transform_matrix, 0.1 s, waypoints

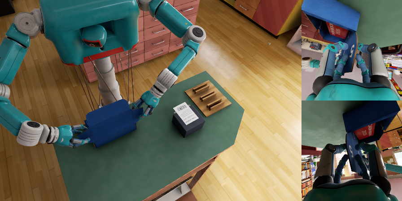R 501 -217 134, 4 72 -70, -43 64 64, 28, tips 0 -21 123, 20 0 123, 0 21 123, -21 0 123. L 491 33 133, 12 -71 -69, 36 68 -64, 28, tips 0 21 124, 20 0 123, 0 -20 123, -20 0 123. Base. Camera 955 -132 918, -53 26 -81, 43 90 1
right matrix: -0.902 -0.430 0.036 0.501 -0.276 0.639 0.718 -0.217 -0.331 0.638 -0.695 0.134; gripper: 0.028; thumb: 0.000 -0.021 0.123; index: 0.020 0.000 0.123; middle: 0.000 0.021 0.123; ring: -0.021 0.000 0.123
left matrix: -0.924 0.365 0.116 0.491 0.179 0.679 -0.712 0.033 -0.338 -0.637 -0.693 0.133; gripper: 0.028; thumb: 0.000 0.021 0.124; index: 0.020 0.000 0.123; middle: 0.000 -0.020 0.123; ring: -0.020 0.000 0.123
base: 0.000 0.000 0.000

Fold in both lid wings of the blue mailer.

right matrix: -0.965 -0.178 0.195 0.491 0.010 0.714 0.700 -0.216 -0.264 0.677 -0.687 0.134
left matrix: -0.959 0.107 0.261 0.480 -0.104 0.727 -0.679 0.030 -0.263 -0.679 -0.686 0.133; index: 0.021 0.000 0.123
